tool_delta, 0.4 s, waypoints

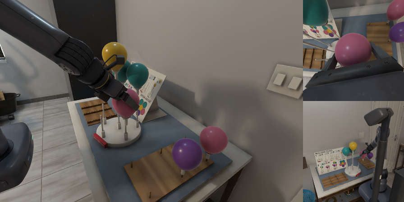R -82 242 469, 46 76 45, 74 -5 -67, 98. Base. Camera 1340, 2 45 90, 100 -5 0

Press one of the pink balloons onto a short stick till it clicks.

R537463494502503502494 B500500500
